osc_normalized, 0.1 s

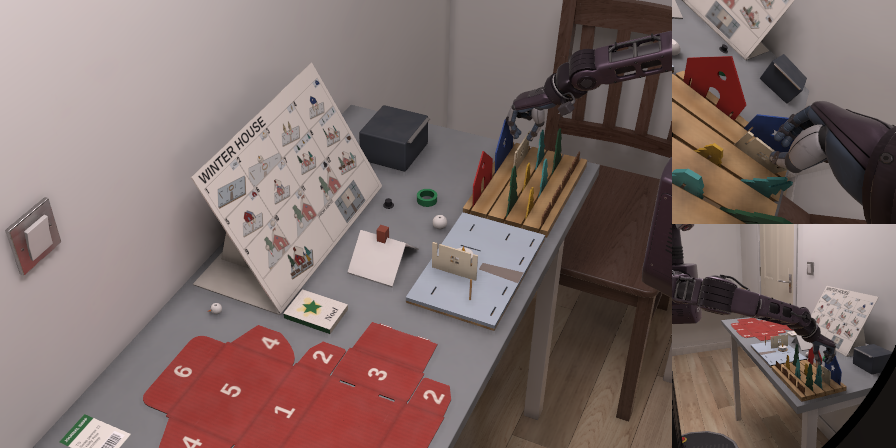R 578 -271 93, 6 2 -100, 95 29 6, 14, tips 12 26 104, 19 53 105, 6 52 105, -8 34 56, -18 33 50. Base. Camera -381 1155 1242, 57 -53 -63, -71 -71 -5

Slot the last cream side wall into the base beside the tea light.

[-0.001, -0.003, -0.024, 0.000, 0.000, 0.000, 0.65, 0.000, 0.000, 0.000, 0.000, 0.000, 0.000, 0.000, 0.000, 0.000, 0.000, 0.000, 0.000, 0.000, 0.000, 0.000, 0.000, 0.000, 0.000]
